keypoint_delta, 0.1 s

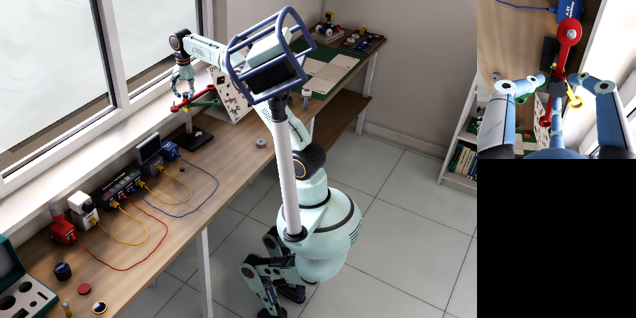R -228 1047 1734, 1 100 0, -58 1 81, 43, tips 0 -30 146, 25 14 146, -25 15 146. Base. Camera 1309, 0 63 78, 100 0 0

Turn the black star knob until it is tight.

R500500499520500526480500478t500500500i500500500m500500500 B500500500
